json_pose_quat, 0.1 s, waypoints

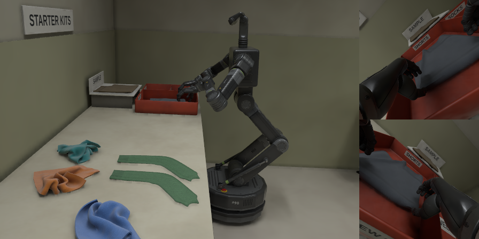R 397 -113 67, 33 4 -94, 94 11 33, 42, tips 15 18 124, 21 75 125, 4 75 125, -13 76 122, -27 78 109. L 395 97 67, 33 -3 -94, -94 9 -33, 42, tips 15 -19 124, 21 -75 126, 4 -75 125, -13 -76 121, -28 -78 109. Base. Camera 341 2279 602, 3 -96 -29, -100 -5 4
{"right": {"position": [0.397, -0.113, 0.067], "rotation": [0.111, 0.656, 0.736, 0.126], "gripper": 0.042, "thumb": [0.015, 0.018, 0.124], "index": [0.021, 0.075, 0.125], "middle": [0.004, 0.075, 0.125], "ring": [-0.013, 0.076, 0.122], "little": [-0.027, 0.078, 0.109]}, "left": {"position": [0.395, 0.097, 0.067], "rotation": [0.113, -0.663, 0.729, -0.123], "gripper": 0.042, "thumb": [0.015, -0.019, 0.124], "index": [0.021, -0.075, 0.126], "middle": [0.004, -0.075, 0.125], "ring": [-0.013, -0.076, 0.121], "little": [-0.028, -0.078, 0.109]}, "base": [0.000, 0.000, 0.000]}

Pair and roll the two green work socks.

{"right": {"position": [0.416, -0.113, 0.130], "rotation": [0.087, 0.660, 0.740, 0.099], "thumb": [0.015, 0.018, 0.125], "middle": [0.004, 0.077, 0.125], "ring": [-0.012, 0.075, 0.122]}, "left": {"position": [0.414, 0.097, 0.130], "rotation": [0.091, -0.667, 0.734, -0.095], "index": [0.021, -0.076, 0.125], "little": [-0.028, -0.077, 0.109]}, "base": [0.000, -0.001, 0.000]}
